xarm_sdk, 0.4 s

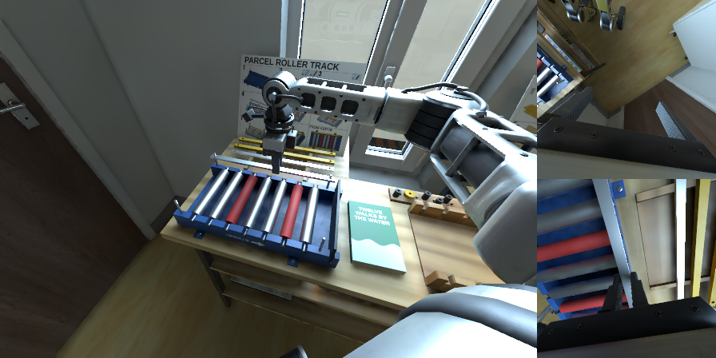R 502 -221 89, 0 0 -100, 77 -64 0, 15. L 360 329 340, 0 0 -100, 0 100 0, 110. Base. Head -23 44. Camera 116 -32 449, 67 -28 -69, -39 -92 0
right.set_servo_cartesian([501.6, -221.3, 88.6, -179.8, 0.1, 50.4])
right.set_gripper_position(117)
left.set_servo_cartesian([360.3, 329.4, 340.0, -179.9, 0.0, -179.9])
left.set_gripper_position(850)
base.move(0.0, 0.0, 0.0)
head.move(-22.9, 43.5)

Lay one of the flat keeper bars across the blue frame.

right.set_servo_cartesian([501.5, -221.3, 70.3, -179.8, 0.1, 50.4])
right.set_gripper_position(0)
left.set_servo_cartesian([360.1, 329.6, 340.1, -179.9, 0.0, -179.9])
